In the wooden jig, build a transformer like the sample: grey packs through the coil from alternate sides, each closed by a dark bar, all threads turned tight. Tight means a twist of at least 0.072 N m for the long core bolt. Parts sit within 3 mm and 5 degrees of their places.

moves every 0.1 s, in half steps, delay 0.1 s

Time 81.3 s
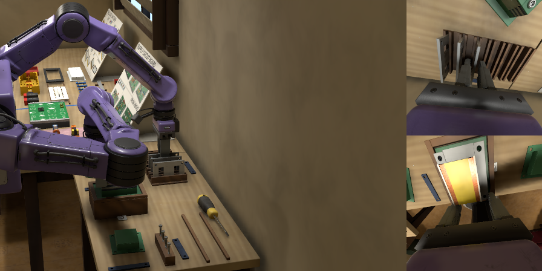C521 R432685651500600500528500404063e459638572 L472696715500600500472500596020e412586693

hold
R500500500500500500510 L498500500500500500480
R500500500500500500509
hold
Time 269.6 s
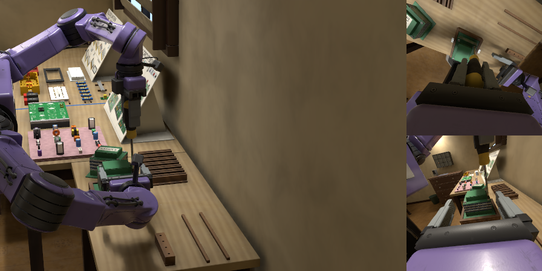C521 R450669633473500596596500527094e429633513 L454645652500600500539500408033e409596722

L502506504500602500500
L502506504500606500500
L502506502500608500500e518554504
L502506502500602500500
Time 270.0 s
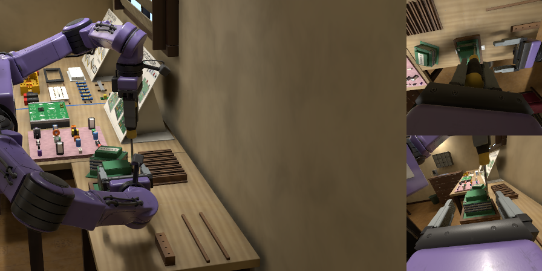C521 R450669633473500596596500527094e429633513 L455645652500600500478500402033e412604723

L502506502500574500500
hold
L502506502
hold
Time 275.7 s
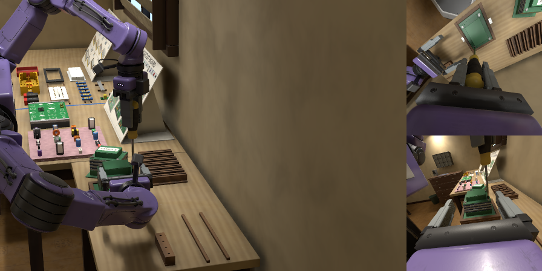C521 R450669633473500596596500527094e429633513 L455645651500600500544500590033e393569705

L500506500500540500500e516518519
L500506500500568500500
L500506502500590500500
L500506502500604502500
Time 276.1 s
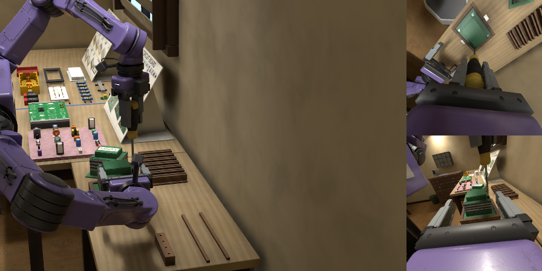C521 R450669633473500596596500527094e429633513 L455645651500600500571500571033e396573709

L500506502500608502500e531544539
L500506502500608500500
L500506504500602500500
L500506504500574500500
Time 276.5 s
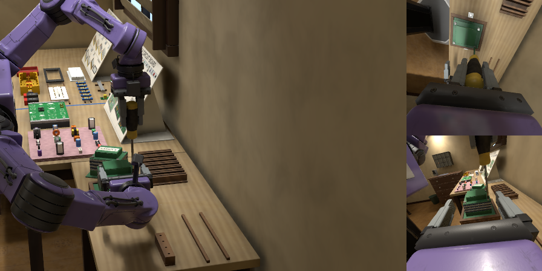C521 R450669633473500596596500527094e429633513 L455645651500600500599500515033e400579714

hold
hold
hold
hold
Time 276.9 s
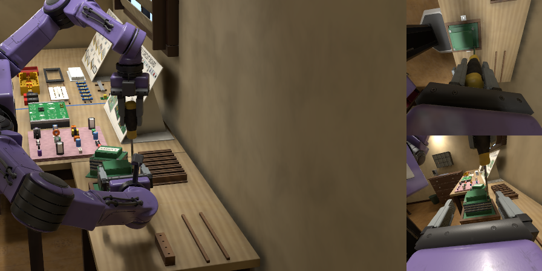C521 R450669633473500596596500527094e429633513 L454645651500600500600500499033e401581716

L502506502500522500500
L500506502500542500500e515524513
L500506502500570500500
L500506504500590500500
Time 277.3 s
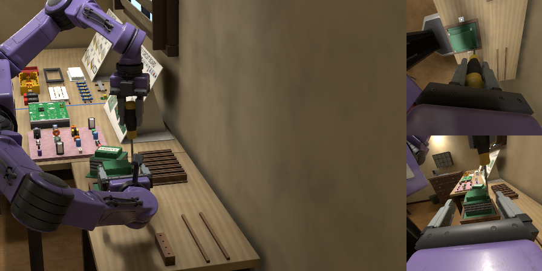C521 R450669633473500596596500527094e429633513 L454645651500600500598500479033e403583717

L502506504500602502500e524548522
L502506504500608502500
L502506504500610502500
L502506504500604500500e523550516
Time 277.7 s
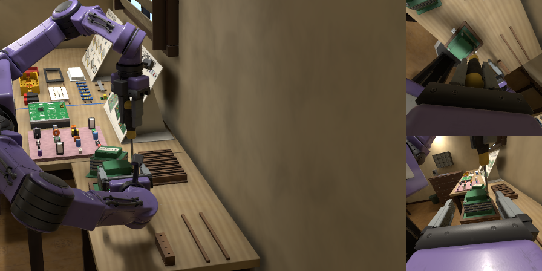C521 R450669633473500596596500527094e429633513 L454645651500600500568500426033e407591720

L500506504500574500500
hold
L502506502
hold
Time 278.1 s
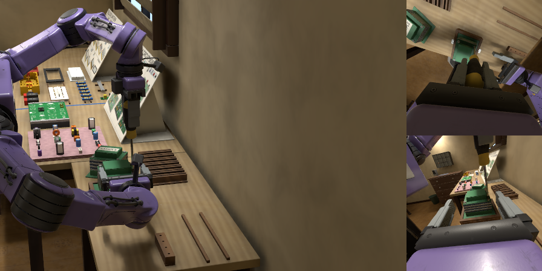C521 R450669633473500596596500527094e429633513 L454645652500600500542500409033e408595722

hold
L502506502500520500500
L502506502500542500500
L502506502500570500500
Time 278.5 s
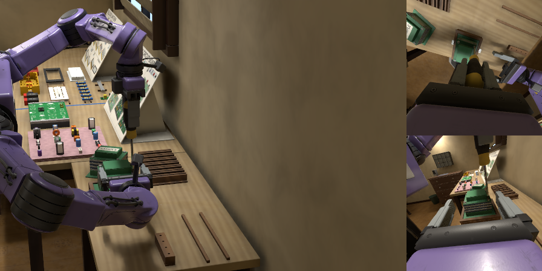C521 R450669633473500596596500527094e429633513 L454645652500600500533500406033e409596722

L502506502500590500500e517546508
L502506502500602500500
L502506504500608500500
L502506504498610500500e520556504
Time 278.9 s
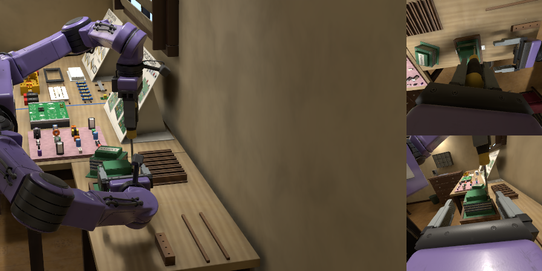C521 R450669633473500596596500527094e429633513 L455645652500600500477500403033e412603722

L502506504498604500500
L502506502500574500500
hold
hold
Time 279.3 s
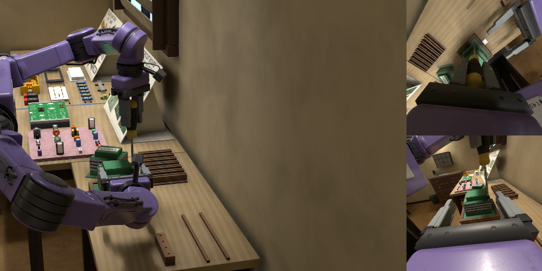C521 R450669633473500596596500527094e429633513 L455645652500600500436500423033e414609723

hold
L502506502500504502500
hold
hold
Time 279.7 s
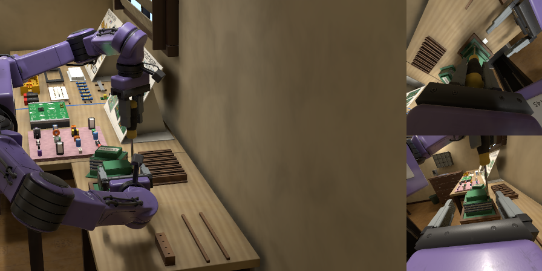C521 R450669633473500596596500527094e429633513 L455645652500600500435500424033e414609723

L502498502
L500492502500494500500
L500490502500454500500e492474499
L498490500500408500500e484454501
L498494500500374500500e480444498
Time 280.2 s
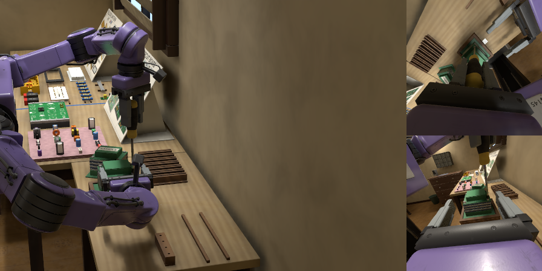C521 R450669633473500596596500527094e429633513 L455644652500600500447500415033e413605723

L498498500500362500500
L500498500500360500500e474438494
L500498500500358500500
L500498498500358500500e473440484
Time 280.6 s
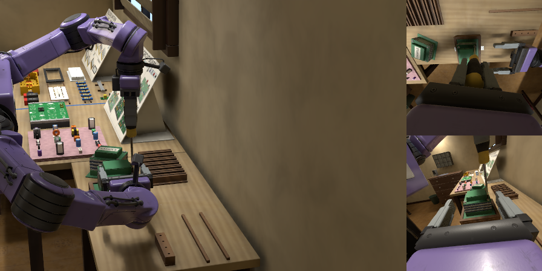C521 R450669633472500596596500528094e429633513 L455644652500600500527500404033e408594722

L498498498500358500500
L500498498500358500500e470442475
L500498498500358500500
L502498500500358500500e469444467
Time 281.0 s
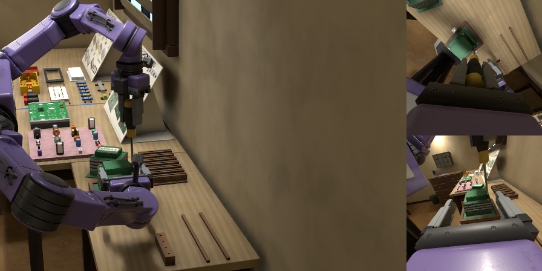C521 R450669633472500596596500528094e429633513 L454644651500600500591500458033e403584718

L502498500502360500500
L502500500502360500500e467448459
L502500498500358500500
L502498500500358500500e466454453
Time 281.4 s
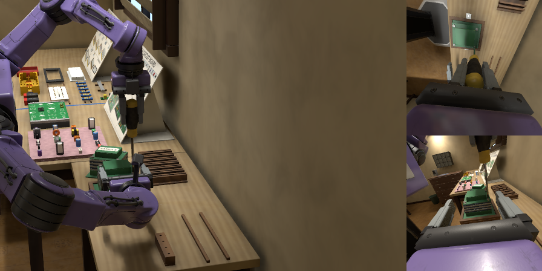C521 R450669633472500596596500528094e429633513 L455644651500600500591500542033e397574710

L502498500500358500500
L500498502500360500500
L500500502500358500500e463464441
L500500502500358500500
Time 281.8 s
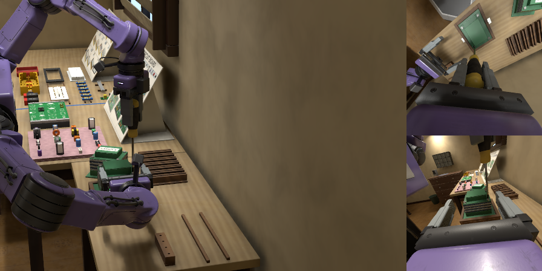C521 R450669633472500596596500528094e429633513 L455644651500600500527500596033e391566700

L502500502500358500500
L502500502500360500500e468478433
L502502502500368500500e475484446
L500508502500406500500e490494473
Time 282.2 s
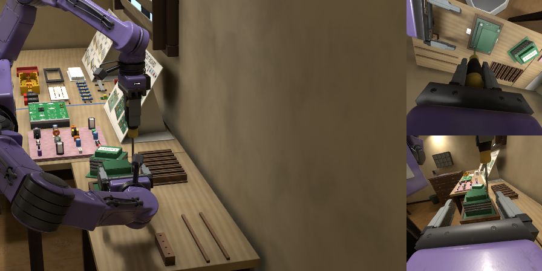C521 R450669633472500596596500528094e429633513 L455644652500600500444500583033e385562689

L500512502e502500496
L500512502e505504506
L500508500500500500500e505504506
L500508500500518500500e507504513
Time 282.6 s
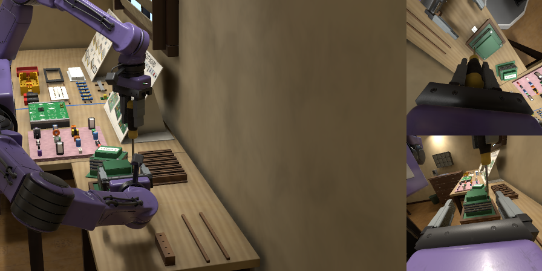C521 R450669633473500596596500527094e429633513 L455645652500600500421500562033e385562689

L500508498500542500500e512506521
L500508500500572500500e519510536
L500508500500594500500e524516546
L500508500500608500500e529522555
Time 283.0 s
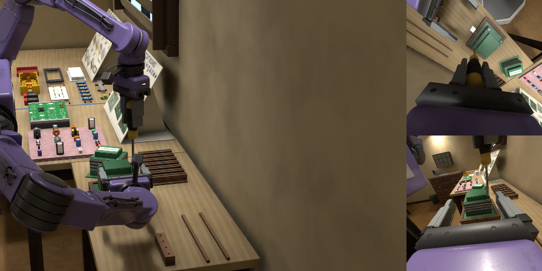C521 R450669633473500596596500527094e429633513 L455645652500600500440500580033e387564693

L500506498500616500500
L500506498500618500500
L500506500500614500500
L500504500500582500500
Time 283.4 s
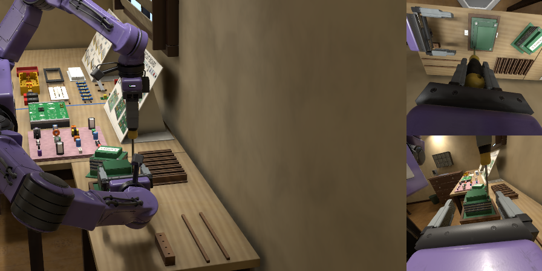C521 R450669633473500596596500527094e429633513 L455645651500600500501500600033e392568702

hold
hold
L500504500
hold
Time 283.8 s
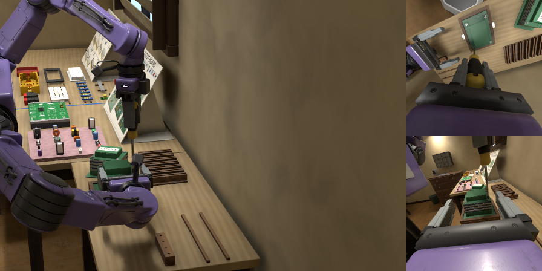C521 R450669633473500596596500527094e429633513 L455645651500600500524500597032e393569704

hold
L500502500500502502500
L500498500500496502500
L500490500500490502500
L498480500500484500500
L498462500500480500500e486490497
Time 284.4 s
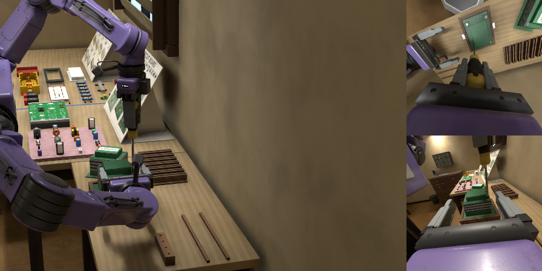C521 R450669633473500596596500527094e429633513 L455645651500600500520500598032e392568703

L494446501500472500500e478484496
L487426507500460500500e462476493
L475410514500446500500e445466489
L450416524500438500500e431466508
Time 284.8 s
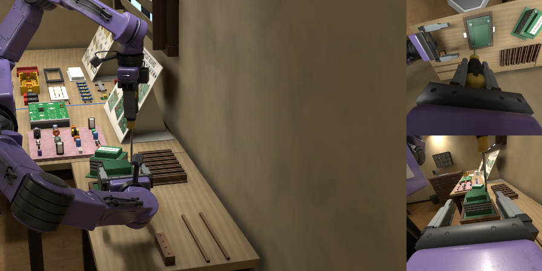C521 R450669633473500596596500527094e429633513 L454634652500600500501500600032e386564701

L425436534500434500500e428474538
L410478540500432502500e436488567
L408520542500432502500e449504582
L424560538500434502500e473516578
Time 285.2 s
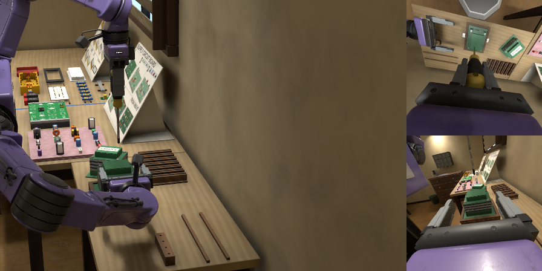C521 R450669633472500596596500528094e429633513 L441625657501600500461501592032e374561711

L443580527502438502500e496526568
L465580515502452502500e514526549
L481564506500468500500e518520528
L494538501500484500500
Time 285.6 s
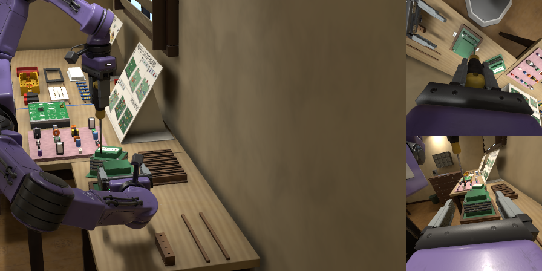C521 R450669633473500596596500527094e429633513 L432638662500600500432499574032e375565720

L498518500
hold
hold
hold
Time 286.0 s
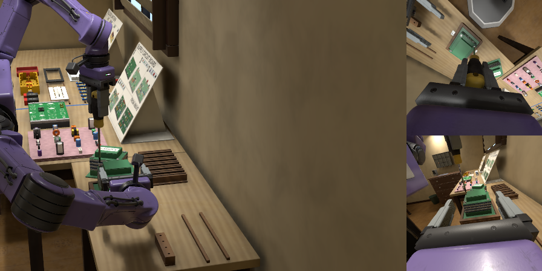C521 R450669633473500596596500527094e429633513 L432642662500600500429500570032e376565720

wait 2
L500504500
L500510500
L500516502
L500516502500504500500
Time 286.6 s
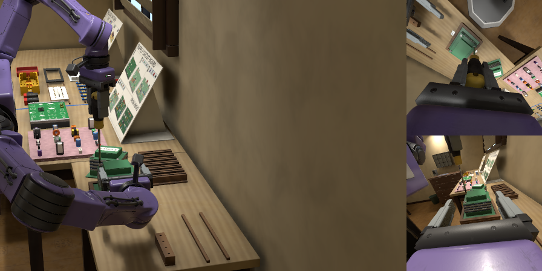C521 R450669633473500596596500527094e429633513 L432643662500600500429500570032e376566720

L500510500500520500500
L500504500500542500500
L500504500500574500500e527530532
L500504500500600502500
